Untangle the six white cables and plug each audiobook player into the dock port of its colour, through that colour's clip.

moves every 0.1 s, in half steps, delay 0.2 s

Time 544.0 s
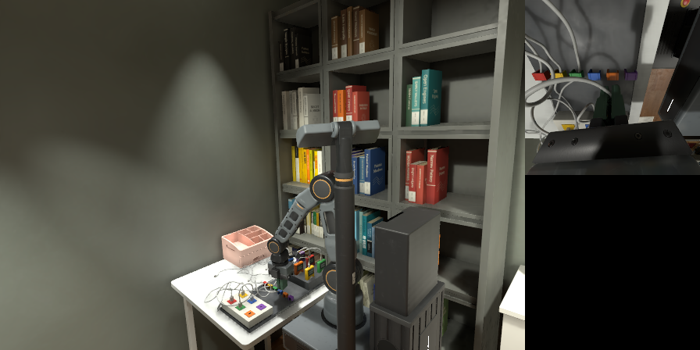C510 R508673536504600504577500437003e549558499

R523518537497494503500
R515510525
hold
hold
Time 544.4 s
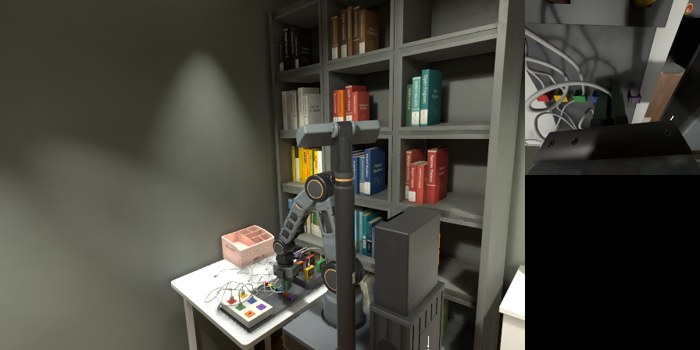C510 R513677544502600502580500440003e546559505

hold
hold
hold
hold
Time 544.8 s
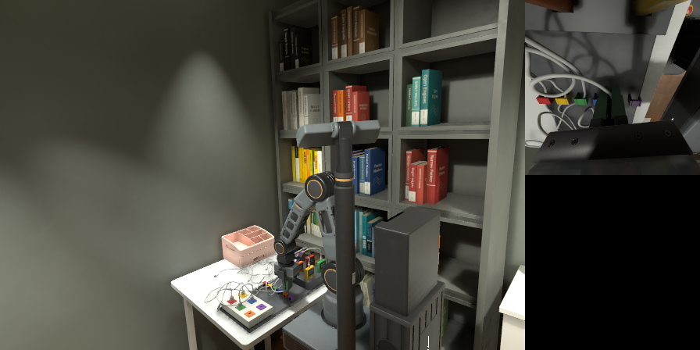C510 R513677544502600503580500440003e546559506

hold
R499500502
R497502505
R497504512499502502500
R498504514499504502500
R498504514
R498510508500502500500
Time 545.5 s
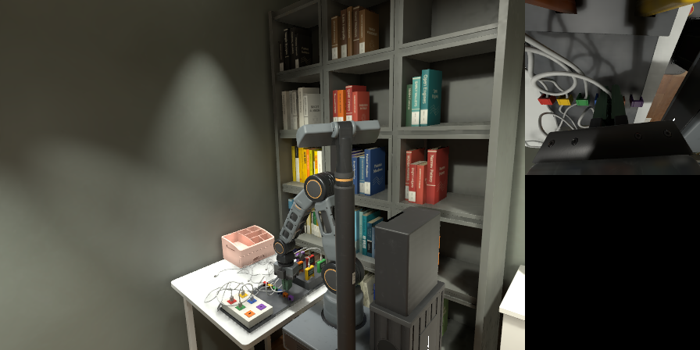C510 R513678545502600502580500440003e545559507

R498518504
R500524500
R499522497500502500500
R500518496500506500500
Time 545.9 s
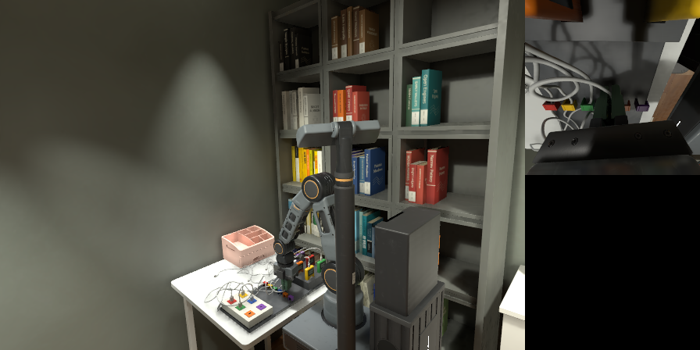C510 R513680547501600502578500438003e543560509

R497514497500510500500
R499510497500508500500
hold
hold
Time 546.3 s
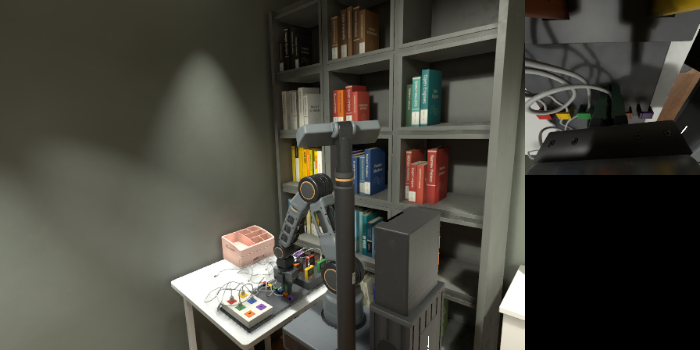C510 R512684546501600502576500435003e541562512

hold
R497500501500502500500
R496498505500506500500
R492498507500512500500
R491500509498516499500
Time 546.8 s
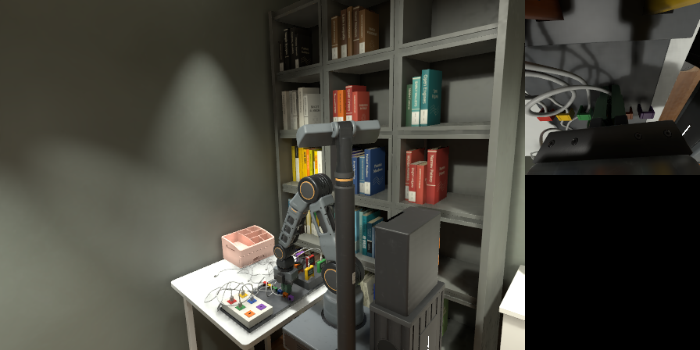C510 R512684546501600502575500433003e541562512

hold
R497500503500504500500
hold
hold
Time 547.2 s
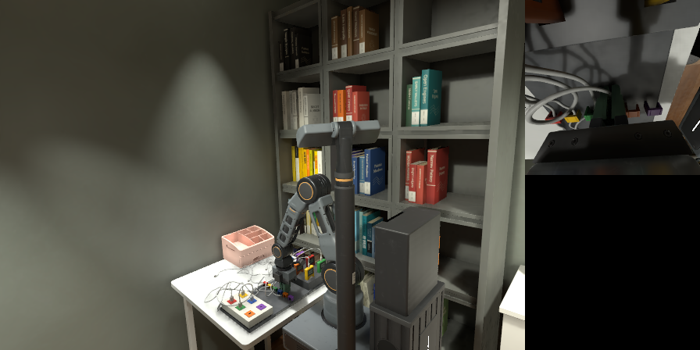C510 R511684548502600501569499427003e540562513

hold
R497500507500504500500
R492500512500508500500
R493500510
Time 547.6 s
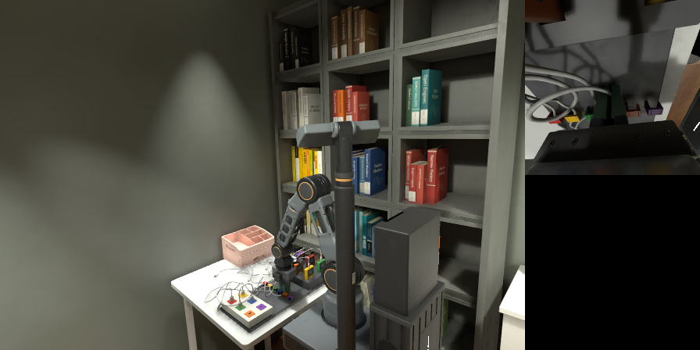C510 R511684548502600501569500427003e540562513

hold
hold
hold
hold
